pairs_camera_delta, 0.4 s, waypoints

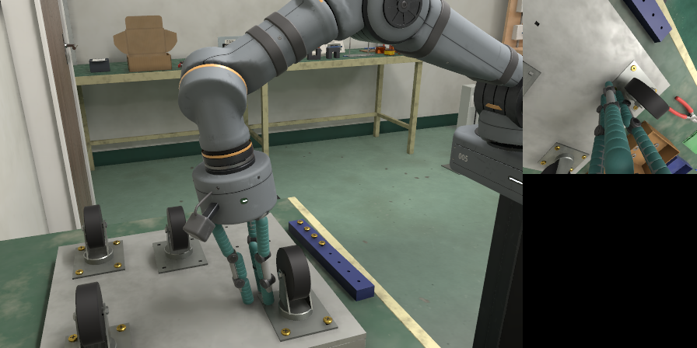R -4 166 652, 18 90 39, 95 -26 17, 19. Base. Camera 1215, -2 -93 -36

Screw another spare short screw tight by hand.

position x=+3 y=+1 z=-4 rotation rx=-0.6 ry=-19.3 rz=-7.4 grip=-19 | base forward=+0 left=+0 turn_left=+0.0
